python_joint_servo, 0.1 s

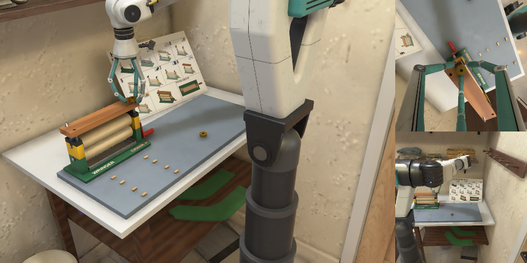R joints 89 32 -104 100 87 -76 -50, 586 -105 200, 0 0 -100, -47 88 0, 40, tips 0 -26 200, 23 13 200, -22 13 199. Torso joints 506. Base. Camera -306 624 706, 56 -67 -49, -77 -63 -3
arm.servo_j([1.556, 0.566, -1.816, 1.742, 1.511, -1.328, -0.879])
arm.gripper.move(0.040)
arm.move_thumb(0.000, -0.026, 0.200)
arm.move_index(0.023, 0.013, 0.200)
arm.move_middle(-0.022, 0.013, 0.199)
torso.move(0.506)
base.move(0.000, 0.000, 0.000)

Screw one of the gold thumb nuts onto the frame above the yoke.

arm.servo_j([1.558, 0.563, -1.829, 1.741, 1.509, -1.317, -1.495])
arm.move_thumb(0.000, -0.026, 0.199)
arm.move_index(0.023, 0.013, 0.199)
arm.move_middle(-0.023, 0.014, 0.199)
torso.move(0.510)
